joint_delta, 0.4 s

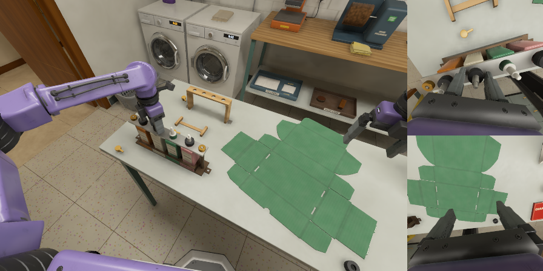R joints 152 69 35 102 74 111 6, 466 -400 256, 0 0 -100, -31 -95 0, 94. L joints 106 49 71 95 -49 -99 -154, 538 241 157, 0 0 -100, -73 -68 0, 44. Torso joints 799. Base. Camera 125 10 649, 62 8 -78, 13 -99 0

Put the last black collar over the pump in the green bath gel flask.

R500501500500500500500500 L547497513491565434523500 B500500500
